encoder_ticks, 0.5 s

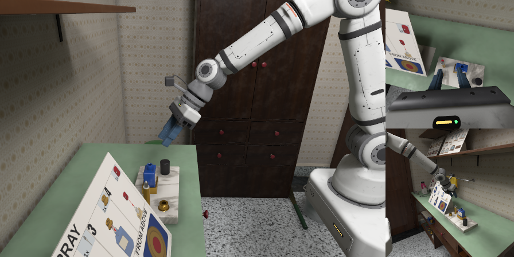R joints 10 18 111 38 22 121, 648 -48 235, 56 14 -81, 29 -96 3, 34. Torso joints 444. Camera 608 629 573, -5 -91 -41, -100 4 4
2159,2252,3316,2486,2298,3421,34,444

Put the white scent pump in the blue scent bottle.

2111,2387,3200,2488,2331,3389,34,444
